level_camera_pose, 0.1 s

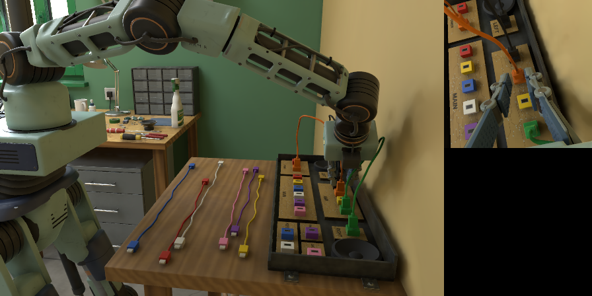R 274 311 786, 17 76 63, 98 -6 -19, 24. Base. Camera 384, 0 29 96, 100 1 0
R569578446517576563598494481024 B500500500

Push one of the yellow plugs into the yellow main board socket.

R567573445529575559595484474024
